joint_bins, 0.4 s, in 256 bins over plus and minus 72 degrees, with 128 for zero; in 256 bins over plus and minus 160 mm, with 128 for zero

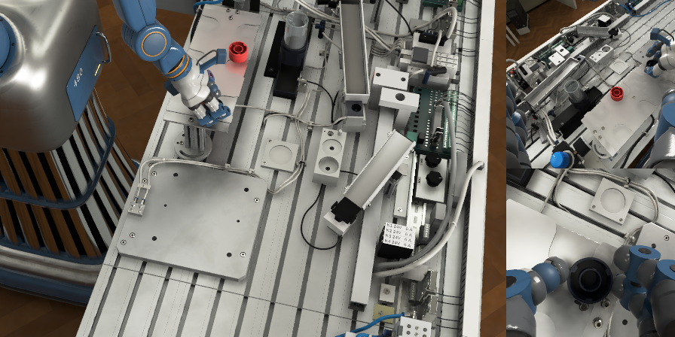R joints -48 58 -42 127 156 24 -64, 476 -56 143, 53 11 -84, 35 -93 10, 35, tips 0 -30 116, 15 28 118, -15 29 118. L joints 24 -7 -6 140 76 40 -52, 396 231 395, 71 -52 -48, -64 -76 -13, 115, tips 0 72 116, 15 -71 117, -15 -71 117. Torso joints 245. Camera 699 -863 1227, -9 52 -85, 98 22 3

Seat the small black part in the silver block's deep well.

126 128 126 128 124 127 133 37 128 132 127 128 124 127 128 124 127 128 128 128 128 128 128 127 255 128 128 128 128 128 128 128 128 128 129
